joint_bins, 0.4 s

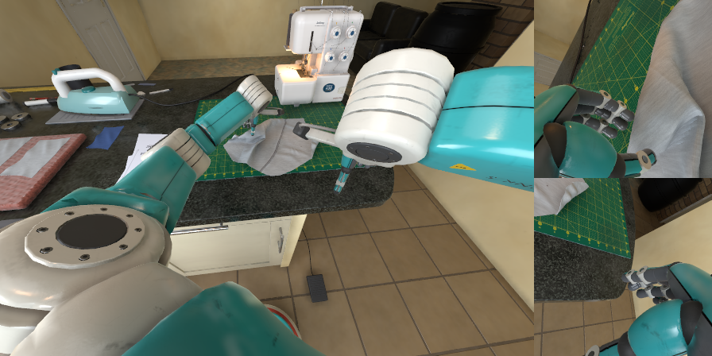R joints 115 6 -94 105 -107 89 -80, 323 66 1061, 0 0 -100, 100 0 0, 63, tips 10 -8 81, 14 69 82, 3 70 83, -8 70 80, -19 69 68. L joints 55 48 -33 71 22 -85 56, 427 374 954, -2 7 -100, -60 -80 -4, 25, tips 10 -13 82, 13 -48 82, 3 -48 83, -8 -49 80, -19 -50 72. Torso joints 388. Camera 98 50 1273, 50 40 -77, 62 -78 0

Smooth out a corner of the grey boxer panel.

128 128 128 128 128 128 128 255 128 128 128 128 128 128 128 128 128 128 128 128 128 128 128 120 147 138 109 168 172 60 101 128 128 128 128 128 128 128 128 128 128 128 128 128 128 128 128
